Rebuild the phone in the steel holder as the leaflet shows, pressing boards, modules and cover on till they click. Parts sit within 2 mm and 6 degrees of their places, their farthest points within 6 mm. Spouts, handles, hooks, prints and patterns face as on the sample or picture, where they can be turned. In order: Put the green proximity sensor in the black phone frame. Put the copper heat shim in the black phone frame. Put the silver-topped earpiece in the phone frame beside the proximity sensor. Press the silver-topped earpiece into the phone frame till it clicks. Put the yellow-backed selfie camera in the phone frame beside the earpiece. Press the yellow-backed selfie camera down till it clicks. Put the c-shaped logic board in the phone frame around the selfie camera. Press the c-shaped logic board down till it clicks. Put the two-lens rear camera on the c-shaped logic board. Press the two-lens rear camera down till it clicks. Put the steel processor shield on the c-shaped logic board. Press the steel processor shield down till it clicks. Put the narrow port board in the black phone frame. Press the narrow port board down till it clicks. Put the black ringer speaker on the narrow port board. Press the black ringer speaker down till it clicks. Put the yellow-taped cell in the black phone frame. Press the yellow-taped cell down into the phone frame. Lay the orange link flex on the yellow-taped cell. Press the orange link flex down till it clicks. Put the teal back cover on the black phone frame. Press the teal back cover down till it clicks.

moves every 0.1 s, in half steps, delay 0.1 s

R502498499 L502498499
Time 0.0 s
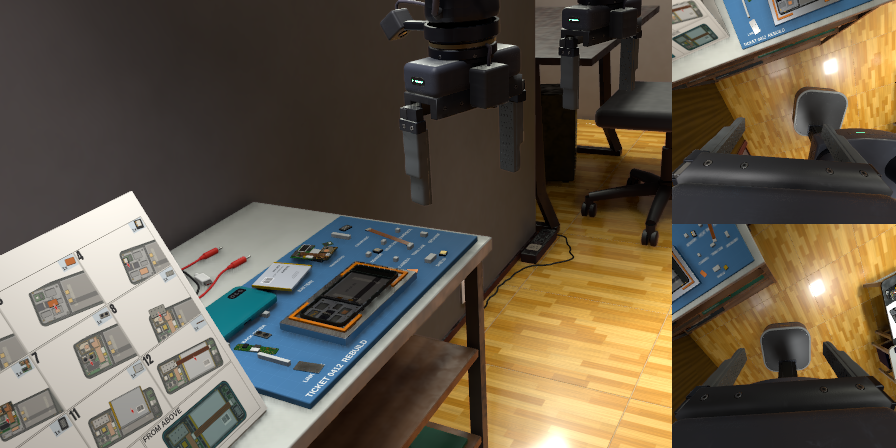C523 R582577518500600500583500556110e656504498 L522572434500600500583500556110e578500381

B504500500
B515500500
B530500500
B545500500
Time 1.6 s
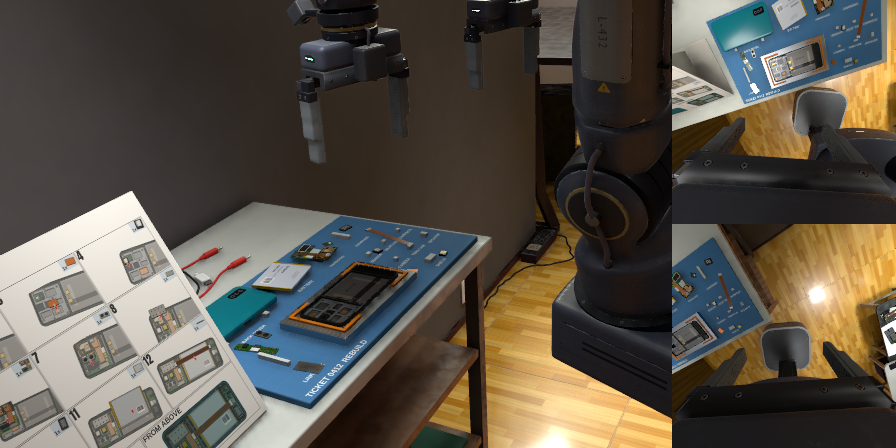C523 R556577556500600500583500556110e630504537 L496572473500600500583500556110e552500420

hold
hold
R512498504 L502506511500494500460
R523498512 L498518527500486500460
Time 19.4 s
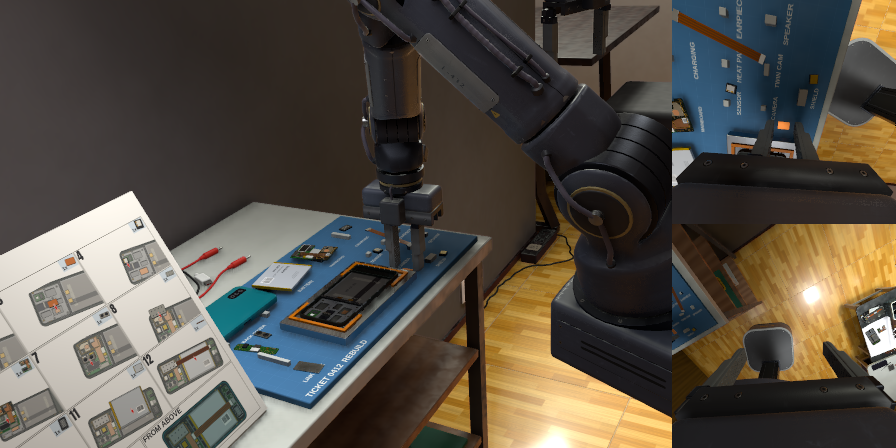C523 R591577578500600500583500556110e653501534 L510637519500600500587500450028e507520466

hold
L500502500500500500497
hold
L500502500500500500497
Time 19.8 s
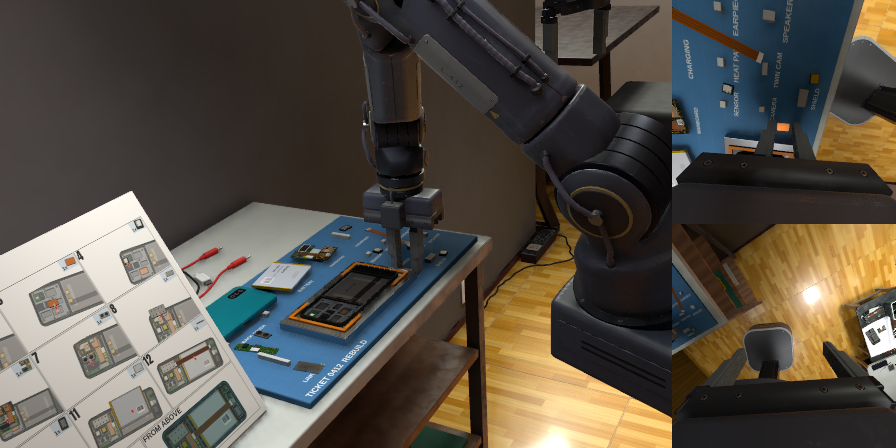C523 R591577578500600500583500556110e653501534 L510637519500600499587500450021e507520467

hold
L502502499502500499497
hold
L501502497500500500497
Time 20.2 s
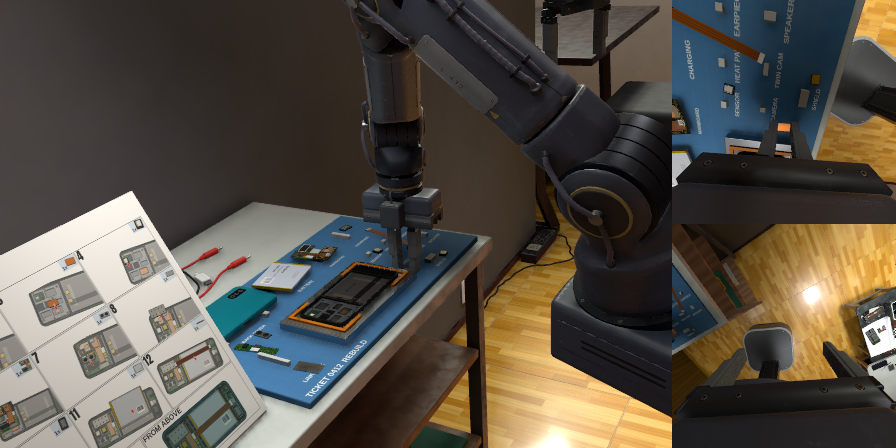C523 R591577579500600500583500556110e653501534 L510637519500600500587500450017e507520466

hold
L502500499
L502490499
L501478497500498500500
L493468485500486500497
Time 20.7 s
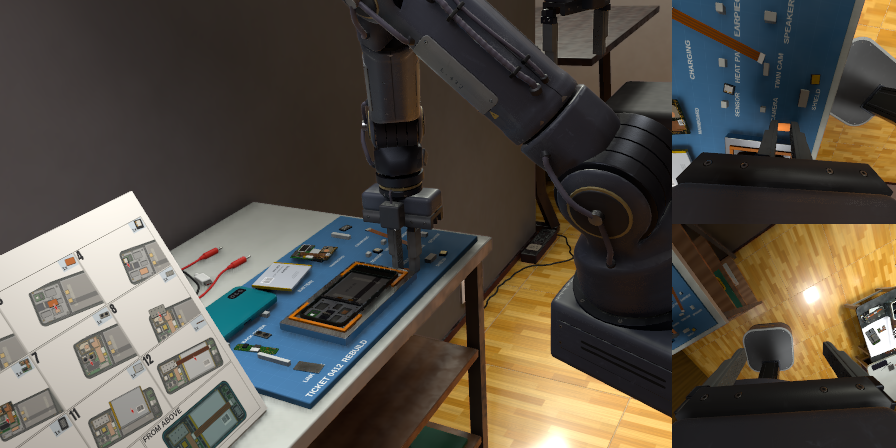C523 R591577578500600500583500556110e653501534 L510636519500600500587500450014e508520465

L484462474501470502500
L476472461500452500497
L481488469500462500500
L493498488500486500497
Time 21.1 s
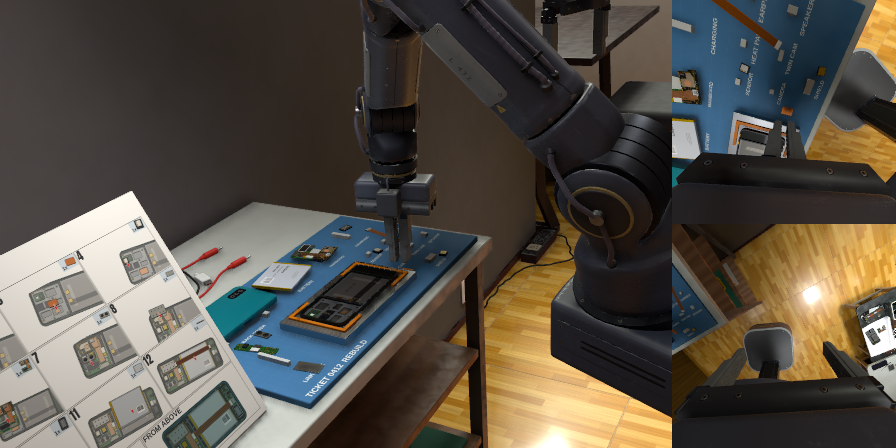C523 R591577578500600500583500556110e653501534 L506630513500600500596500473006e511515459

hold
hold
hold
L503498501500490500517
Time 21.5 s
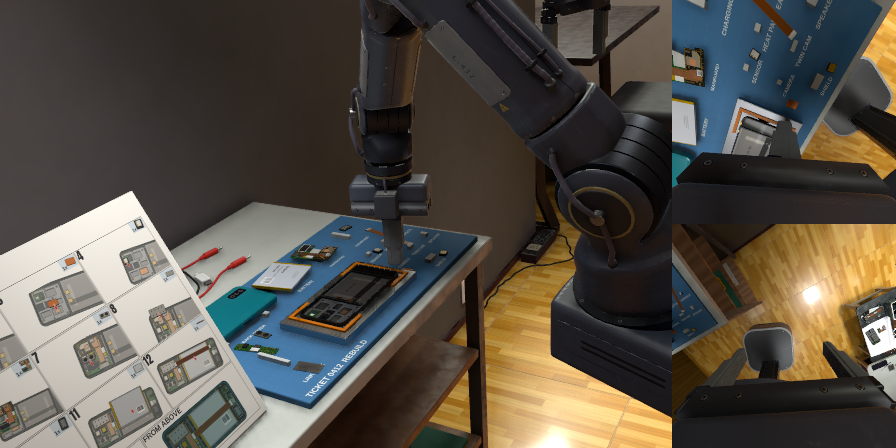C523 R591577579500600500583500556110e653501534 L506630513500600500597500475000e511515459

L504498502500478500500
L506498506500458500500
L508498509500442500500
L512498512500428500500
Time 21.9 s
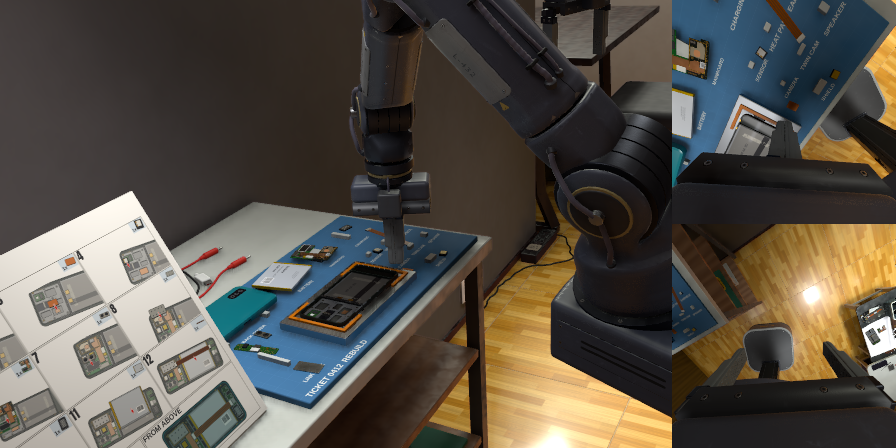C523 R591577578500600500583500556110e653501534 L506630514500600500600500496013e512514461

L512498512500420500500
L512498512500418500500
L510500513503420501500
L510502513503424501500
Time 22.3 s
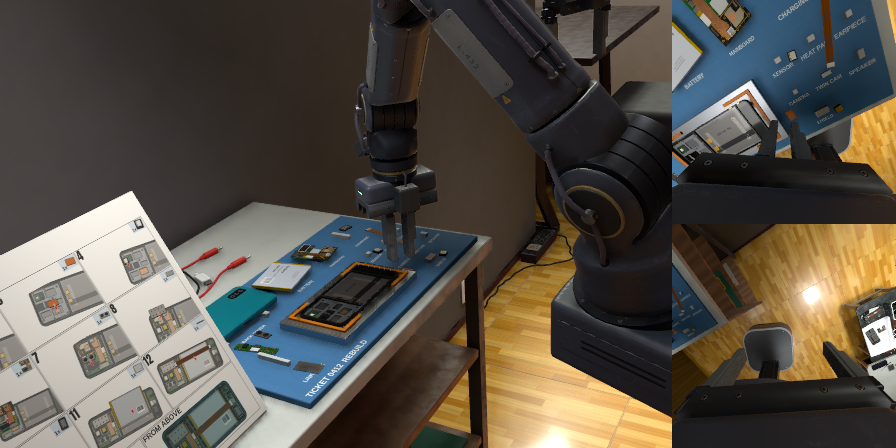C523 R591577578500600500583500556110e653501534 L509630517500600500587500549017e516513466

L509506511500430500500
L507510508500448500500
L505512504500468500500
L504508500500484500500
